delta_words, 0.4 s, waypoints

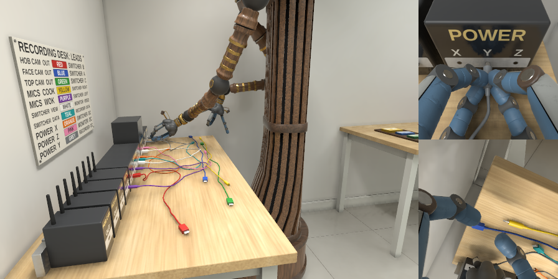R -13 355 1788, -42 91 2, -24 -9 -97, 33, tips 0 -26 162, 146 0 158, 0 26 163, -146 0 157. L -392 394 1637, -87 47 -13, -44 -62 65, 9, tips 0 12 177, 12 0 175, 3 -16 179, -15 3 178. Base. Camera 436, -1 25 97, 100 3 0

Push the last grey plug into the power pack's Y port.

R right 0 close 1t500500500i499500501m500499500r500500500 L left 2 near 1 tipaway 0 close 9t500493496i492500495m498515492r513498493 B500500500
